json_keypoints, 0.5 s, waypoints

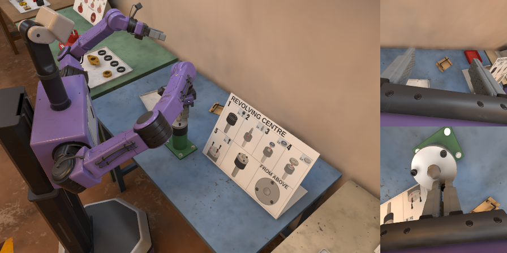R 489 44 983, 0 0 -100, -8 100 0, 9. L 472 400 1153, 90 -18 -39, -3 -93 35, 94. Base. Camera 282 -899 1883, 17 68 -71, 97 -25 -1
{"right": {"points": [488.9, 44.1, 1102.7, 489.7, 29.9, 982.7, 487.4, 58.4, 982.7]}, "left": {"points": [363.7, 422.1, 1200.0, 469.8, 346.9, 1172.7, 473.7, 453.5, 1132.5]}, "base": [0.0, 0.0, 0.000]}

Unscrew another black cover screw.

{"right": {"points": [488.5, 44.7, 1103.1, 490.8, 23.1, 983.1, 486.1, 66.5, 983.1]}, "left": {"points": [363.7, 422.3, 1199.9, 469.8, 347.1, 1172.6, 473.7, 453.7, 1132.4]}}
